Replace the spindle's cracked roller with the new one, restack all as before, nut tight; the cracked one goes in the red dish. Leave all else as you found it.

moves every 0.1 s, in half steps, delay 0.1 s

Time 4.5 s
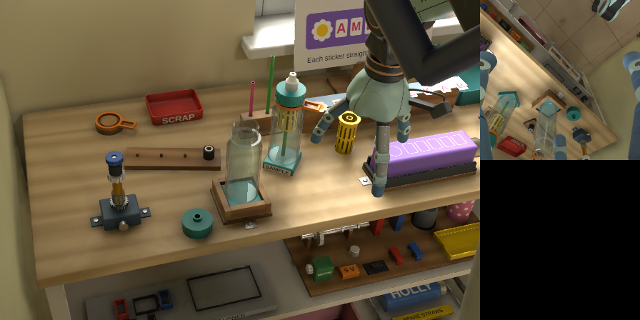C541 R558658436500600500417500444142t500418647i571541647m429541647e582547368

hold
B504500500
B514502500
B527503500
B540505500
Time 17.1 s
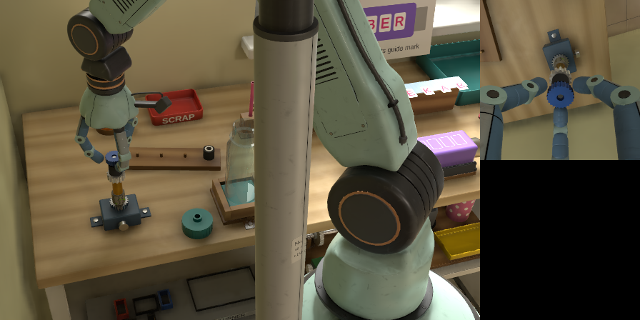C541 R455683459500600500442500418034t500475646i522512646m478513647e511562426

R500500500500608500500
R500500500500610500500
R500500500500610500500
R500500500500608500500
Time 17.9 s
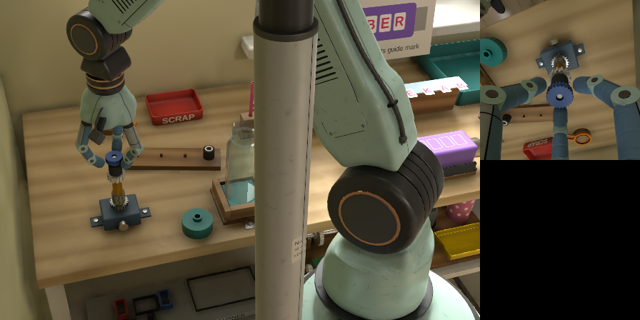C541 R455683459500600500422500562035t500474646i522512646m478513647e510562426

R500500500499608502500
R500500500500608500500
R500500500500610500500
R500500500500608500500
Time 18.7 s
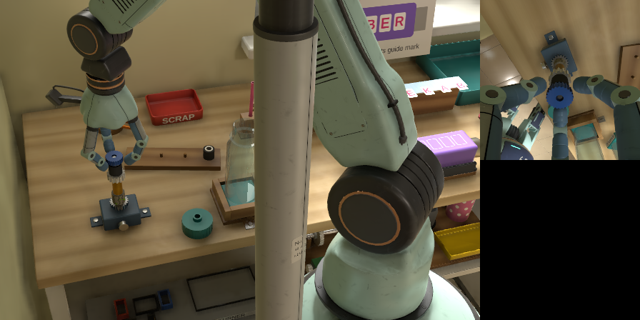C541 R455683459500600500574500567035t500474646i522512646m478513647e511562426

R500500500500606500500
R500500500500608500500
R500500500500602500500
R500500500500562500500
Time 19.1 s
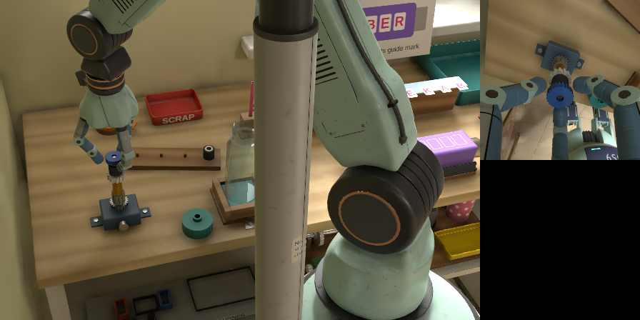C541 R455683459500600500600500503035t500474646i522512646m478513647e510562426

R500500500500522500500
hold
hold
Rt500505500i496498500m504497500
hold
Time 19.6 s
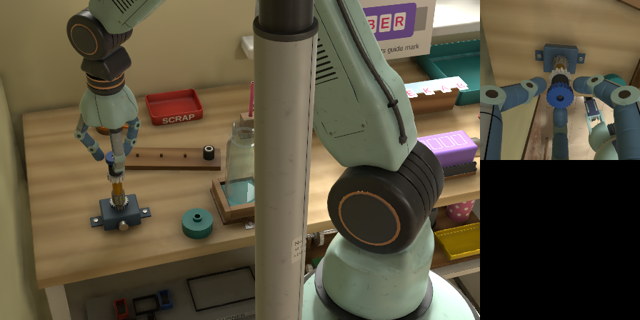C541 R455683459500600500599500485034t500475646i522512646m479513647e510562426

Ri496498500m504497500
R501500498t500505500i496498500m505497500
Ri496498500m501500500
R500500500t500501499i498499499m502499499
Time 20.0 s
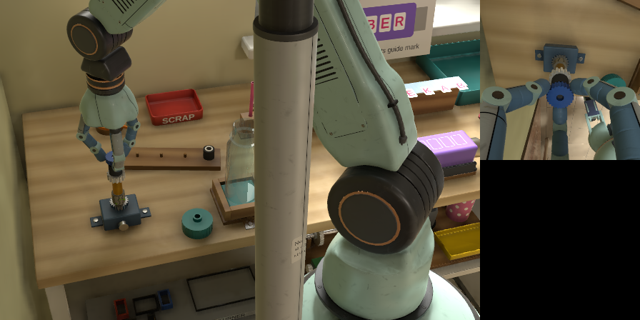C541 R455683459500600500599500485026t500479647i518510647m482511647e511562426

Rt500504498i494497497m506496497
Rt500507497i490495495m511494495
R500500500500496500500t500507497m510494495
R500500500500478500500t500507497
R500500500499452502500i491495496
R500498500499426502500m510495495
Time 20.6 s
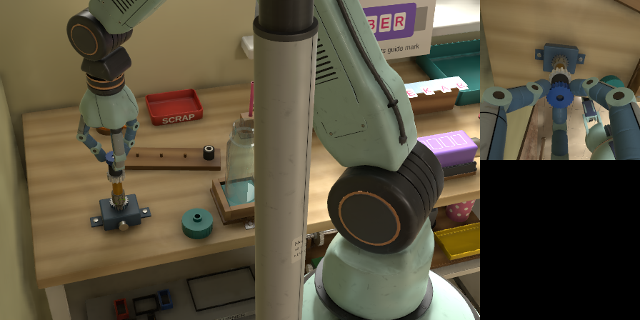C541 R455683459500600500600500492024t500480646i517510646m482509646e510562426

R500498500500406500500t500507497i491494495
R500500500500396500500t500508497i491493495m511495495
R500498500502396501500
R500498500502396501500
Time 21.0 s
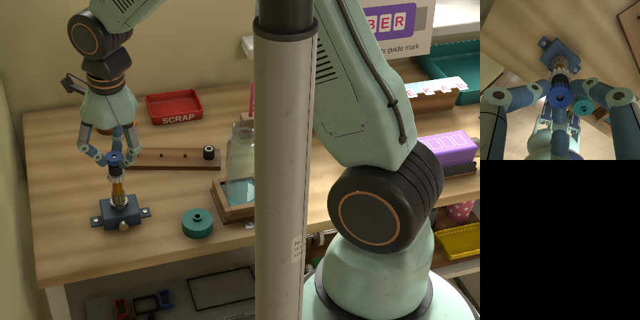C541 R455683459500600499584500554024t500480646i517510646m482509646e511562426

R500498500500394500500
R500498500500396500500
R500500500500396500500
R500498500500396500500
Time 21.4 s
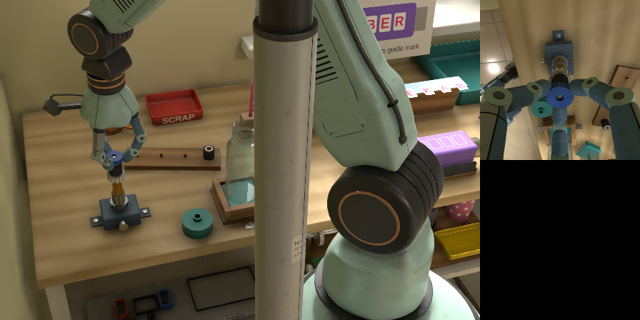C541 R455683459500600500521500598024t500480646i517510646m483510646e511562426

R500498500500394500500
R500498500502394501500
R500498500502396501500
R500498500500394500500
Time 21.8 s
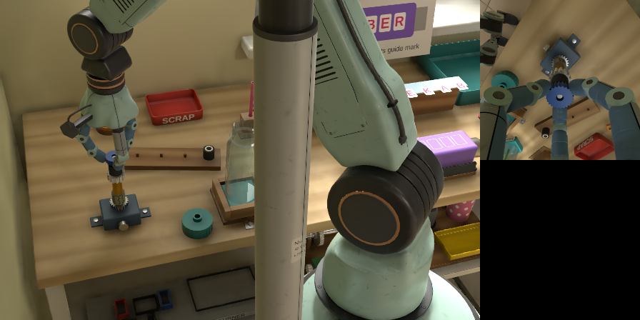C541 R455683459500600500446500584024t500480646i517510646m483510646e511562426

R500500500500394500500
R500500500500396500500
R500498500500396500500
R500498500500394500500
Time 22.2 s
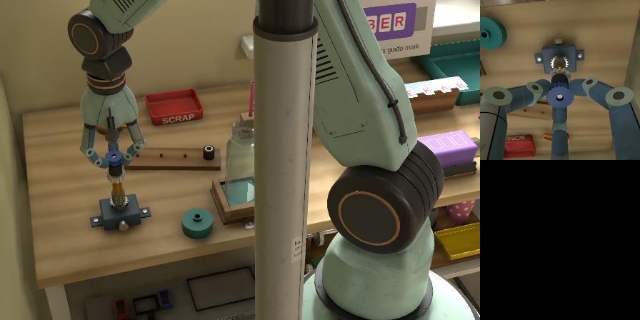C541 R455683459500600499401500511024t500480646i517510646m483510646e511562426

R500498500502394501500
R500498500502396501500
R500498500500396500500
R500498500500396500500
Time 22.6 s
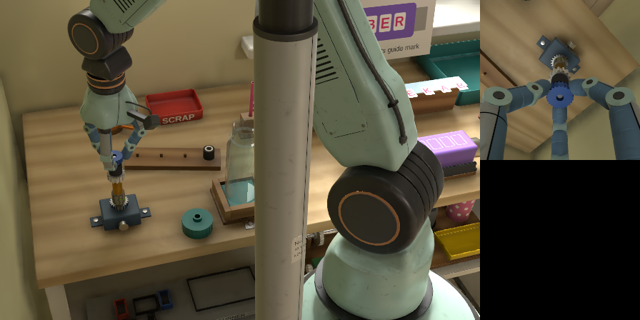C541 R455683459500600500416500445024t500480646i517510646m483510646e511562426

R500498500502394501500
R500498500502394501500
R500498500500394500500
R500498500500396500500
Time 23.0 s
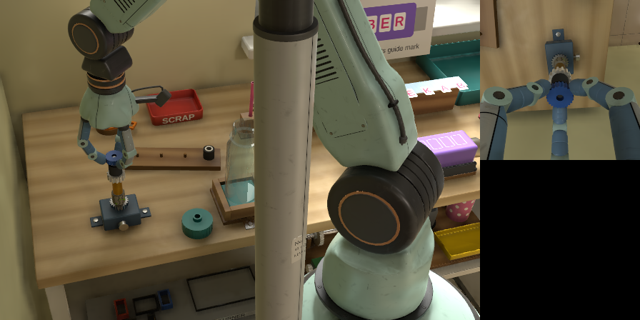C541 R455683459500600500489500401024t500480646i517510646m483510646e511562426

R500498500500396500500
R500498500502396501500
R500498500502402501500
R500498500500438500500
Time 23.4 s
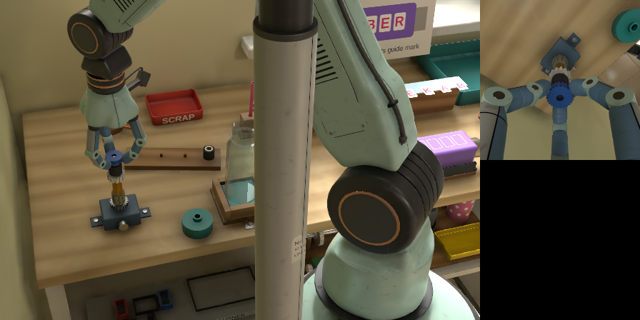C541 R455683459500600500555500416024t500480646i517510646m483510646e511562426

hold
hold
hold
hold
hold
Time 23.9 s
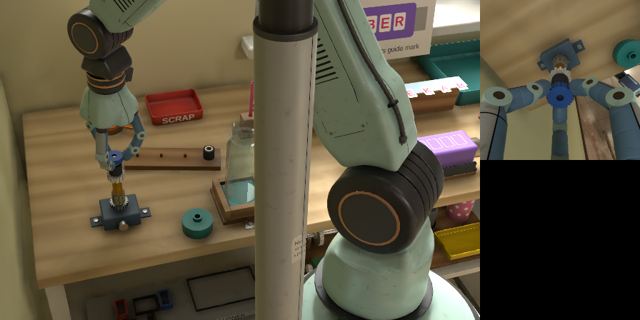C541 R455683459500600499575500434024t500480646i517510646m483510646e511562426

hold
R501498498
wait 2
R500498500500502500500t500506497i493495497m508496497
R500498500500510500500t500502499i498498499m503499499
R500498500500548500500t500499500i501501500m499500500
R500500500500586500500t500497500i503502500m497501500
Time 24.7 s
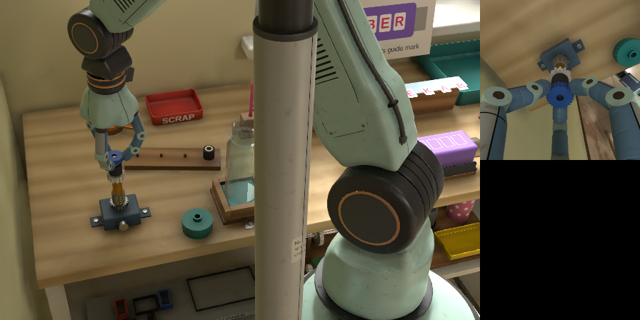C541 R455683459500600500570500428025t500479646i518509646m483511647e511562426

R500500500500604500500t500496500i503503500m496502500
R501500498498608499500
R501500498498608499500t500497500m497501500
R500500500500608500500m498501500
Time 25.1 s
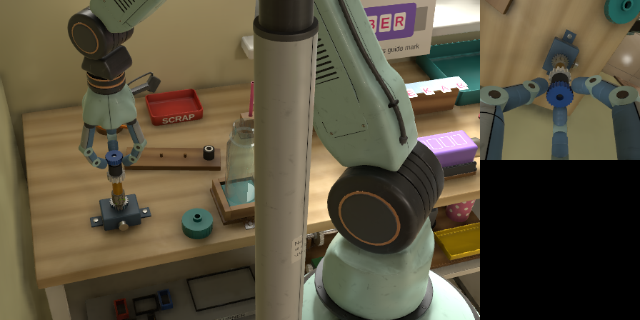C541 R455683458500600499500499400033t500475647i521512646m479512647e511562426

R500500500500608500500
R500500500498608499500
R500500500498610499500
R499500502500610500500i501501500
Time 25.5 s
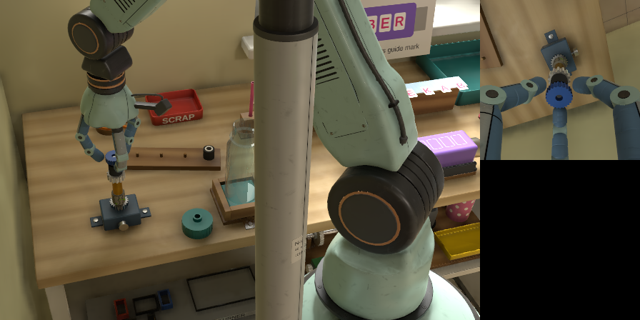C541 R455683458500600499428500431035t500474647i522512646m477513647e511562426

R500500500500608500500
R500500500500608500500
R500500500500608500500
R500500500500608500500
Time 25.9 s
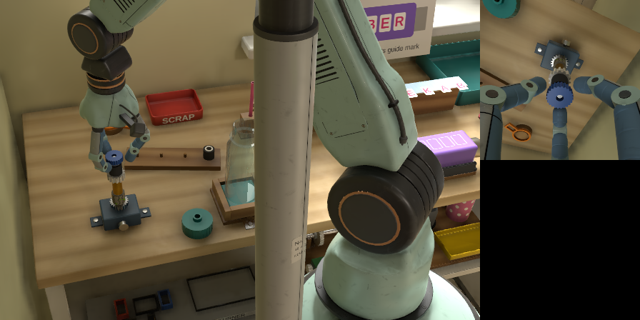C541 R455683458500600500400500496036t500474647i523513647m477513647e511562426

R500500500498608499500
R500500500497608500500
R502500501500608500500
R502500501500610500500
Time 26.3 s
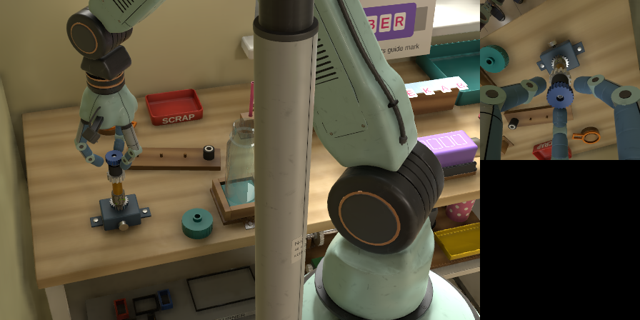C541 R455683458500600499436500577036t500474647i523513647m477513647e511562426

R500500500500606500500
R500500500500606500500
R498500499500608500500
R500500500500610500500
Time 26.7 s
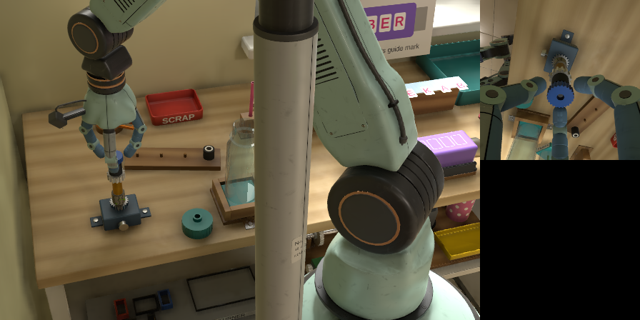C541 R455683459500600500501500600036t500474647i523513647m477513647e511562426

R500500500500608500500
R500500500500608500500
R500500500500608500500
R500500500500608500500
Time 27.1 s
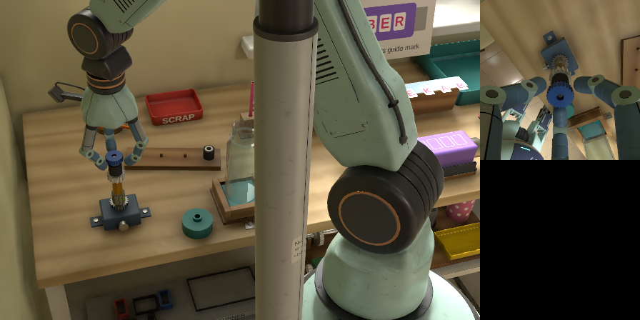C541 R455683458500600500580500560036t500474647i523513647m477513647e511562426

R500500500500608500500
R500500500500602500500
R500500500500564500500
R500500500500522500500
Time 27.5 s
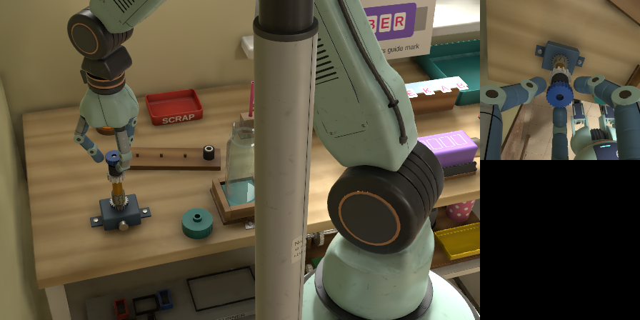C541 R455683458500600500600500495036t500474647i523513647m477513647e511562426

hold
hold
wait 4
Rt500505500i496498500m505497500
hold
